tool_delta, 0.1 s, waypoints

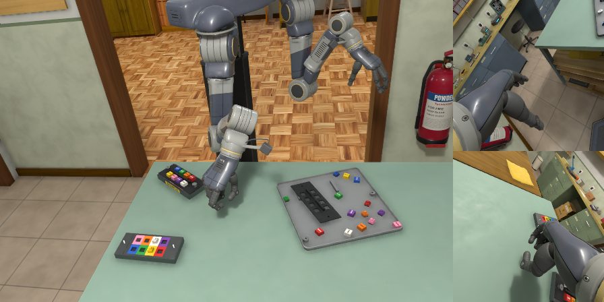R -90 710 802, -1 100 0, -69 -1 -72, 10, tips 18 29 106, 18 65 108, 7 44 74, -10 40 66, -21 39 60. L 419 637 1274, 0 100 0, -73 0 69, 96, tips 15 12 123, 21 -106 124, 4 -106 125, -13 -107 122, -28 -104 102. Base. Camera 775, -7 55 83, 99 12 0

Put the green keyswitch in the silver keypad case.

R552409499500501436499t499500501i500499500m500499499r500500500l500500500 L500500500500500500500 B500500500
